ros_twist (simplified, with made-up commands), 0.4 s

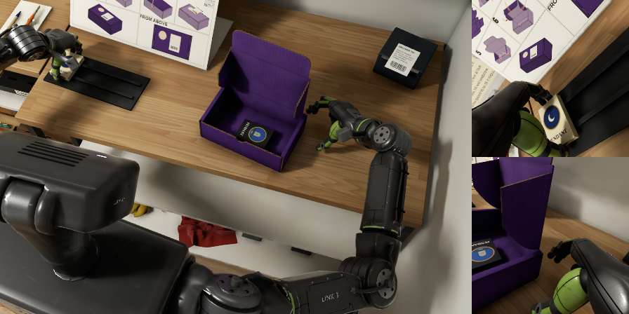R 580 -234 41, -7 50 -86, 85 48 21, 80, tips 15 0 124, 24 94 125, 6 94 125, -10 40 66, -22 39 60. L 536 437 30, 0 21 -98, -100 1 0, 77, tips 15 -2 125, 24 -95 126, 6 -95 125, -10 -41 64, -21 -39 58. Base. Camera -109 -288 1068, 46 18 -87, 37 -93 1

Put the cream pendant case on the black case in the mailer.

right_twist: {linear: {x: 0.000, y: 0.000, z: 0.000}, angular: {x: 0.00, y: 0.00, z: 0.00}}
right_gripper: {position: 0.080}
right_thumb: {thumb_x: 0.000, thumb_y: 0.000, thumb_z: 0.000}
right_index: {index_x: 0.000, index_y: 0.000, index_z: 0.000}
right_middle: {middle_x: 0.000, middle_y: 0.000, middle_z: 0.000}
right_ring: {ring_x: 0.000, ring_y: 0.000, ring_z: 0.000}
right_little: {little_x: 0.000, little_y: 0.000, little_z: 0.000}
left_twist: {linear: {x: -0.003, y: -0.027, z: 0.107}, angular: {x: 0.00, y: 0.00, z: -0.07}}
left_gripper: {position: 0.060}
left_thumb: {thumb_x: 0.000, thumb_y: -0.007, thumb_z: -0.001}
left_index: {index_x: 0.001, index_y: 0.009, index_z: -0.001}
left_middle: {middle_x: 0.000, middle_y: 0.012, middle_z: -0.001}
left_ring: {ring_x: 0.000, ring_y: 0.000, ring_z: -0.007}
left_little: {little_x: 0.001, little_y: 0.000, little_z: -0.006}
cmd_vel: {linear: {x: 0.000, y: 0.000}, angular: {z: 0.000}}
